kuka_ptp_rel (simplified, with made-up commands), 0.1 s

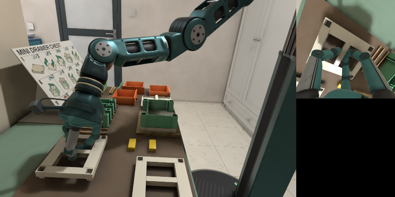R joints -52 47 38 34 -58 102, 434 506 54, 23 10 -97, 40 -92 0, 6, tips 0 -21 151, 5 3 151, -5 3 151. Torso joints 677. Base. Camera 138 769 345, 35 -86 -38, -92 -40 5

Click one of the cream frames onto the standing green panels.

PTP_REL {A1 0.02, A2 -0.26, A3 1.14, A4 -0.30, A5 -0.75, A6 0.57}
GRIP(22.0)
SET_torso({t1 9.1})
